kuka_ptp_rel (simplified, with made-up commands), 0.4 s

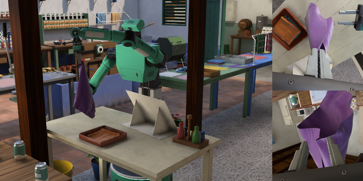R joints 18 32 -32 109 -111 23 150, 617 -77 199, 64 77 -8, -77 64 1, 36. L joints 120 0 -112 48 125 -102 172, 686 4 498, -7 8 -99, -78 -62 0, 2. Torso joints 703. Base. Camera 2298 1907 887, -74 -63 -24, -65 76 -1

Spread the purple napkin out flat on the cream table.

R: PTP_REL {A1 2.36, A2 -3.12, A3 -0.47, A4 -2.87, A5 -1.76, A6 1.61, A7 0.68}
L: GRIP(0.0)
